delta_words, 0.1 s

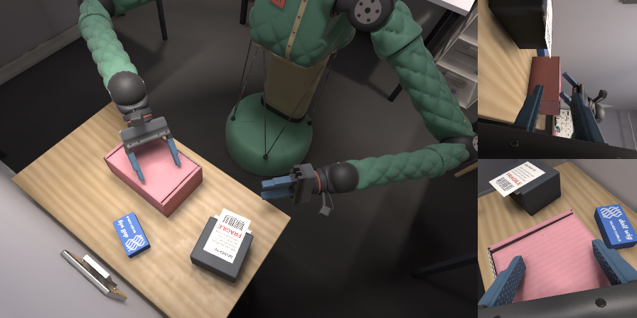R -153 681 364, 37 62 -69, -84 -10 -54, 88. L 125 695 318, -98 4 -19, -9 -97 22, 36. Base. Camera 788, 7 86 51, 100 -8 0

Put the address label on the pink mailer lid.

R down 1 tipaway 0 L left 4 down 15 near 45 tipaway 10 ccw 4 tipleft 4 B500500500
